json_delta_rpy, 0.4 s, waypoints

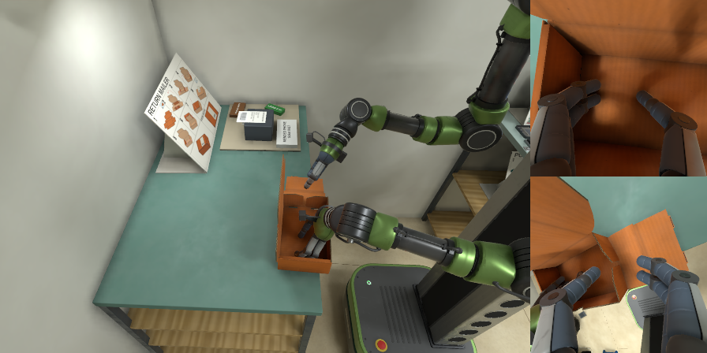R 489 -144 960, 41 17 -89, -34 -88 -32, 50, tips 0 -35 146, 12 33 147, -12 33 146. L 519 41 883, 48 5 -87, -4 -100 -7, 50, tips 0 34 146, 12 -33 146, -12 -33 147. Base. Camera 590 497 1646, 5 -69 -73, -100 -5 -2

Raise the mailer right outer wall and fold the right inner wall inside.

{"right": {"position": {"x": -52.2, "y": -74.8, "z": -25.7}, "rotation": {"roll": 13.6, "pitch": 10.1, "yaw": -10.8}, "thumb": {"thumb_x": 0.0, "thumb_y": 0.4, "thumb_z": 0.0}, "index": {"index_x": 0.0, "index_y": 0.1, "index_z": -0.1}, "middle": {"middle_x": 0.0, "middle_y": -0.4, "middle_z": -0.1}}, "left": {"position": {"x": -1.3, "y": 0.7, "z": -12.6}, "rotation": {"roll": 0.7, "pitch": 0.7, "yaw": 0.0}, "grip": 0.53, "thumb": {"thumb_x": 0.0, "thumb_y": 11.0, "thumb_z": 0.5}, "index": {"index_x": 0.0, "index_y": -0.1, "index_z": -0.1}, "middle": {"middle_x": 0.0, "middle_y": -7.6, "middle_z": 1.0}}}
